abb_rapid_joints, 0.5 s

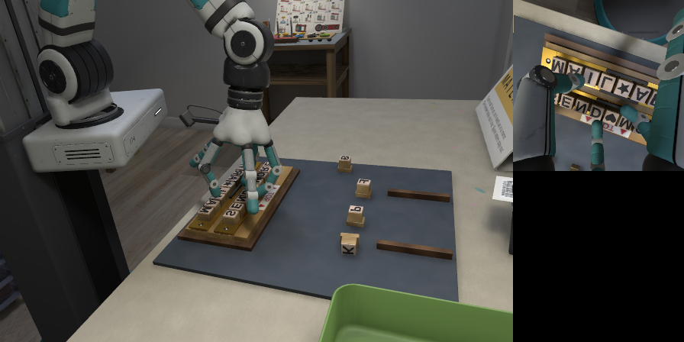R joints 21 14 126 -15 47 -46, 401 -180 52, -18 -14 -97, 79 58 -23, 65, tips 0 -42 145, 113 -37 129, 26 31 143, -25 31 143, -113 -36 129. Torso joints 535. Base. Camera 523 -822 408, -12 89 -45, 99 8 -10
MoveAbsJ [20.7,14.2,126.3,-15.4,47.3,-45.7], vmax, fine, tool0;
g_MoveTo 65.2;
Set_thumb [0.0,-42.2,144.9];
Set_index [112.9,-36.7,129.2];
Set_middle [25.5,30.6,142.7];
Set_ring [-25.0,31.0,143.0];
Set_little [-112.9,-36.3,129.2];
Set_torso [534.6];
Set_base [0.0,0.0,0.0];

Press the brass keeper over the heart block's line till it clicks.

MoveAbsJ [20.6,14.8,126.3,-16.0,47.5,-45.1], vmax, fine, tool0;
g_MoveTo 73.0;
Set_thumb [0.0,-42.3,144.9];
Set_index [112.8,-36.8,129.2];
Set_middle [24.5,38.8,146.3];
Set_ring [-24.9,38.2,146.5];
Set_little [-112.2,-36.3,129.3];
Set_torso [533.4];
Set_base [-0.1,0.0,0.0];
